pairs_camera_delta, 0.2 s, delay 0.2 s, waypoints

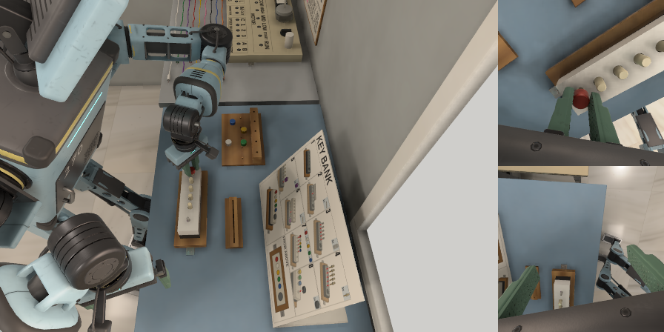R -206 223 586, -2 57 82, -94 26 -20, 110. L -169 9 979, -3 57 82, -68 59 -44, 20. Base. Camera 920, 2 -56 -83

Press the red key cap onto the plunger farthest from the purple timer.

R: position x=-1 y=+0 z=+0 rotation rx=-0.1 ry=-0.4 rz=-0.3 | L: position x=+0 y=+0 z=+1 grip=-20 | base forward=+0 left=+0 turn_left=+0.0
